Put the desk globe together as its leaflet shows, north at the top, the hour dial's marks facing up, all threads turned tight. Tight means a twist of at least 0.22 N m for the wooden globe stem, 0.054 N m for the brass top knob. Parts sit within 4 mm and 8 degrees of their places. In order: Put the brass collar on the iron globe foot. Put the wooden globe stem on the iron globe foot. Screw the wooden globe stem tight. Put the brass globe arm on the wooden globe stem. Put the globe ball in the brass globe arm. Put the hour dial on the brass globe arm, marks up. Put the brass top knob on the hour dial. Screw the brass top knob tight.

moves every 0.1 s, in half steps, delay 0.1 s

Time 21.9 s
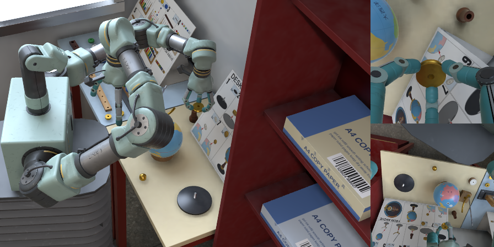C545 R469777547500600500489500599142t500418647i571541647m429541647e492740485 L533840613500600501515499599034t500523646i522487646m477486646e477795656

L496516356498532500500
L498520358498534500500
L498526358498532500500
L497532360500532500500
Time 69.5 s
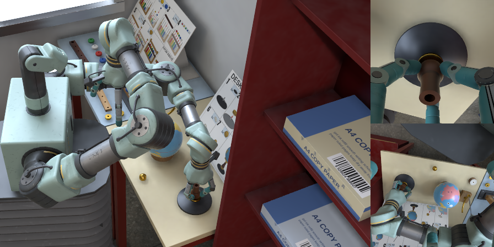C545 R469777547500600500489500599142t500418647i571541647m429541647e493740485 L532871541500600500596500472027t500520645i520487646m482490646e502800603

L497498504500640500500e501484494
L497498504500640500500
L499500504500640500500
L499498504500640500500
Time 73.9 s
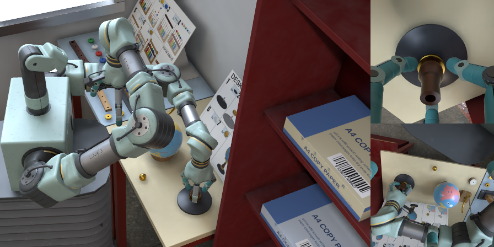C545 R469777547500600500489500599142t500418647i571541647m429541647e493740485 L533871542500600500588500547043t500529646i526485647m475485647e501803604

L498496502500364500500
L496498501500362500500
L496498501500362500500
L496498501502362500500
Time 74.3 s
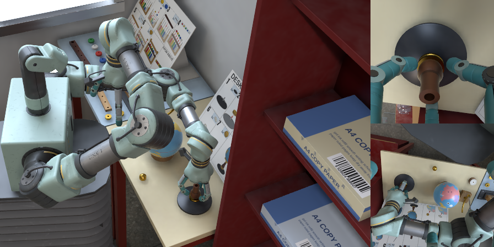C545 R469777547500600500489500599142t500418647i571541647m429541647e492740485 L532870542500600500530500595043t500529646i526485647m475485647e501808605

L496498501502364500500e495540493
L496498499502370500500
L496498499500406500500
hold
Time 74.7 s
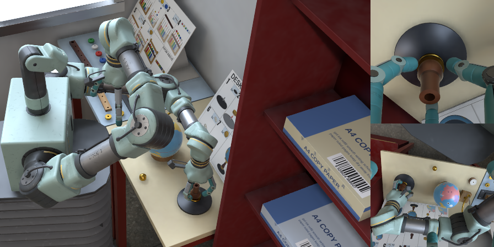C545 R469777547500600500489500599142t500418647i571541647m429541647e492740485 L532871542499600500455500590043t500529646i526485647m475485647e500814605

hold
Lt500497501i496503500m504503500
L498496500500500498500t500496501i495503500
Lt500495500i495503500m505503500
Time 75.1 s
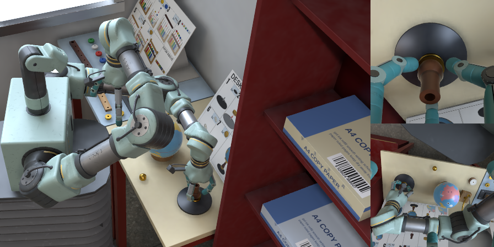C545 R469777547500600500489500599142t500418647i571541647m429541647e492740485 L532871542499600500443500582039t500528647i524486647m476486647e500816604

Lt500494500i495503500m505503500
Lt500494500i499500500m505503500
Lt500494500i499500499m502502500
Lt500495498i492504497m506504497
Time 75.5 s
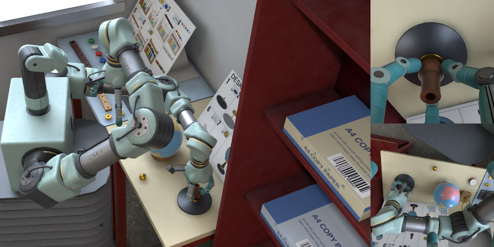C545 R469777547500600500489500599142t500418647i571541647m429541647e492740485 L532870542500600500443500582031t500522648i522488648m480488648e500816604

Lt500487494i480511491m517510491
Lt500482491i474515486m524514486
Lt500483491i475514486
Lm523512487
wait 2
L500498500500514500500
L500502500500540500500
L500506500500570500500
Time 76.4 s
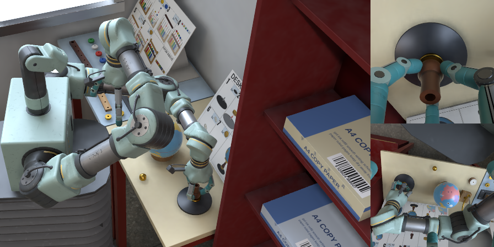C545 R469777547500600500489500599142t500418647i571541647m429541647e492740485 L532871542500600500445500583027t500520646i521489647m481490647e500816604

L500510500500594500500t500482491i475514486m524512486
L500510500500608500500t500480489i472515483m527513483
L500510500500614500500t500478488i469517481m529515481
L500508500500618500500t500477488i468517480m530516480
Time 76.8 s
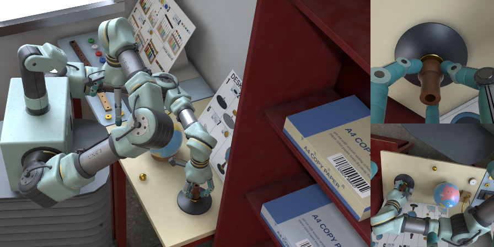C545 R469777547500600500489500599142t500418647i571541647m429541647e492740485 L532871542500600500487500599027t500520646i520489647m482490646e500813605

L498506500502618500500
L498506500502618500500m530515480
L498506500502616500500
L498506500500616500500
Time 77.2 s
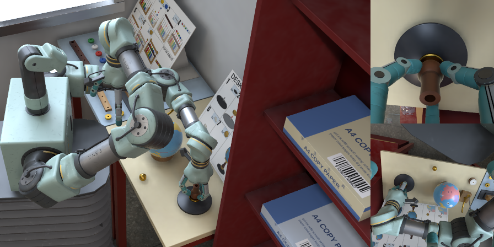C545 R469777547500600500489500599142t500418647i571541647m429541647e493740485 L533871542500600500551500586026t500520646i520489647m482490646e501808605

L498506500500618500500
L498506502500618500500
L498506502500618500500
L498506502500616500500
